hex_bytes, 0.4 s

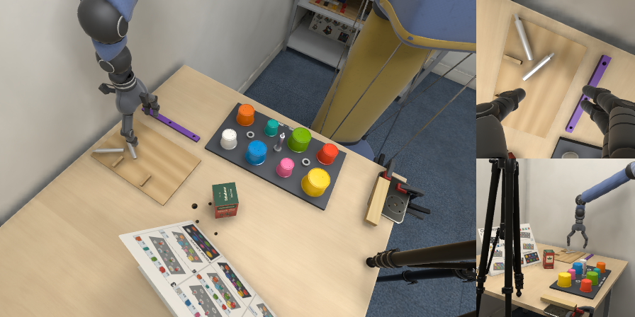R -263 684 502, 1 100 0, 25 0 97, 104, tips 0 -68 177, 15 59 178, -15 59 178. Base. Camera 783, 6 87 49, 100 -7 0

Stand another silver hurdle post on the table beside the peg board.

8C17738467FD8137698348008937F380074978080074A78D800800800
